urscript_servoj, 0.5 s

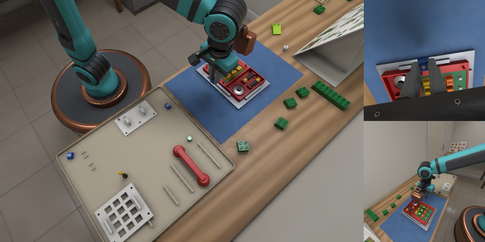R joints -11 4 104 -1 72 -67, 671 122 80, 0 -1 -100, -98 20 0, 14. Camera 846 -274 646, -27 33 -91, 81 59 -3
servoj([-0.2003, 0.0645, 1.8156, -0.0098, 1.2583, -1.1651])
rq_move(221)

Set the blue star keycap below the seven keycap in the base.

servoj([-0.4116, 0.0794, 1.8139, -0.0038, 1.2425, -0.9016])
rq_move(255)
